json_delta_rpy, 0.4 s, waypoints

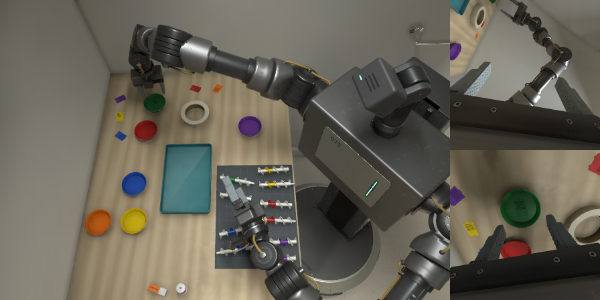R 337 -742 91, 0 0 -100, -88 48 -1, 69. L 392 -171 280, -26 -97 0, 28 -8 96, 110. Base. Camera 625 158 1251, -26 -40 -88, -78 62 -5

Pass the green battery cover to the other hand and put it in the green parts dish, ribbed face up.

{"right": {"position": {"x": -11.1, "y": 20.8, "z": 47.4}, "rotation": {"roll": 0.4, "pitch": 0.3, "yaw": 0.0}, "grip": 0.99}, "left": {"position": {"x": 0.0, "y": 0.5, "z": 0.0}, "rotation": {"roll": -0.1, "pitch": 0.0, "yaw": 0.0}}}
